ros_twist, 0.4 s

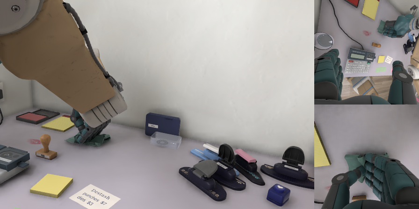R 600 -456 34, 1 0 -100, -79 -62 -1, 0, tips 0 -14 179, 43 7 183, 14 7 183, -14 7 183, -43 6 183. L 599 -119 270, -15 -40 -90, -40 -81 42, 156, tips 0 97 180, 43 -93 183, 14 -93 183, -14 -93 183, -43 -93 183. Camera -293 -282 426, 86 -43 -29, -43 -90 7

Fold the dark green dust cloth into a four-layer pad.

right_twist: {linear: {x: -0.001, y: 0.001, z: 0.007}, angular: {x: 0.00, y: 0.00, z: 0.00}}
right_gripper: {position: 0.000}
right_thumb: {thumb_x: 0.000, thumb_y: -0.036, thumb_z: 0.018}
right_index: {index_x: 0.000, index_y: 0.031, index_z: 0.009}
right_middle: {middle_x: 0.000, middle_y: 0.031, middle_z: 0.009}
right_ring: {ring_x: 0.000, ring_y: 0.031, ring_z: 0.009}
right_little: {little_x: 0.000, little_y: 0.031, little_z: 0.009}
left_twist: {linear: {x: -0.001, y: -0.001, z: 0.001}, angular: {x: 0.00, y: 0.00, z: 0.00}}
left_gripper: {position: 0.156}
left_thumb: {thumb_x: 0.000, thumb_y: 0.000, thumb_z: 0.000}
left_index: {index_x: 0.000, index_y: 0.000, index_z: 0.000}
left_middle: {middle_x: 0.000, middle_y: 0.000, middle_z: 0.000}
left_ring: {ring_x: 0.000, ring_y: 0.000, ring_z: 0.000}
left_little: {little_x: 0.000, little_y: 0.000, little_z: 0.000}
